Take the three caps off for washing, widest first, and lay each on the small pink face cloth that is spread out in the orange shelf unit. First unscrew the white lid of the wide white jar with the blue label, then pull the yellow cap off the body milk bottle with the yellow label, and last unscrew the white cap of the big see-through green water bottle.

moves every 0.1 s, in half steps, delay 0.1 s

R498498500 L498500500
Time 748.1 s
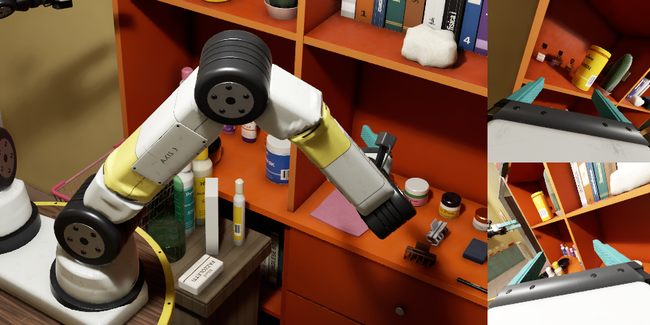C535 R543704574479507598597513520110e495636500 L429672680583507556556476421110e361618570

R499502504496500499500 L506510499500504502500
R502508511490502498500 L522526500499508504500
R503514519483504495500 L542544501501514506500
R506520525475504494500 L559562499501518508500
R507524532471504493500 L569574499501522508500
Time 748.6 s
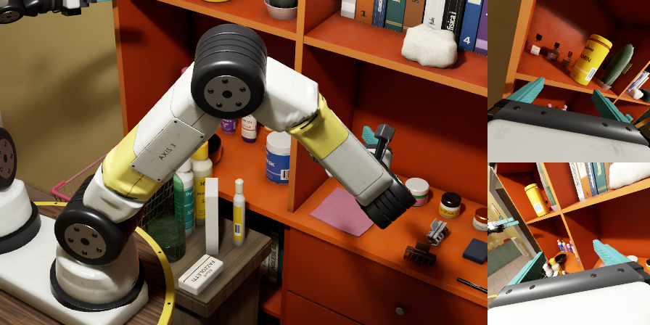C535 R544707578482520596598513516110e493634503 L438681681587511548549478416110e363619581

R509526534469504493500 L573578500501524508497
R509526534467506493500 L575578500502524511500
R507526532467508493500 L577576498502524511496
R505526529467508491500 L575576498503522509500
R505526529467506491500 L575576500503522509500
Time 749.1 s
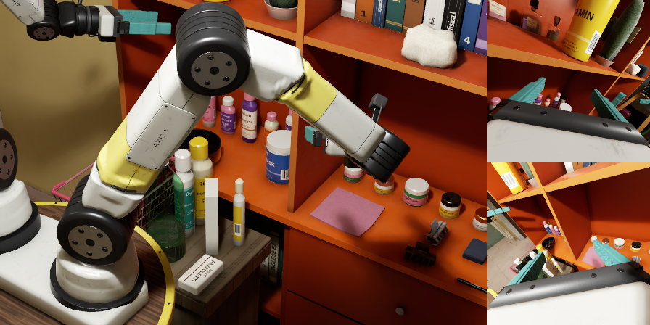C535 R547714586488546588599511508110e488630509 L457701681594518530532483407106e369624602

R505526529467506491500 L577574500505522509500
R505526529467508491500 L579574499505522509500
R502524527467508489500 L577574498505522509500
R500524526470508487500 L577574498505520509497
R498526524470510487500 L578574496505520507500
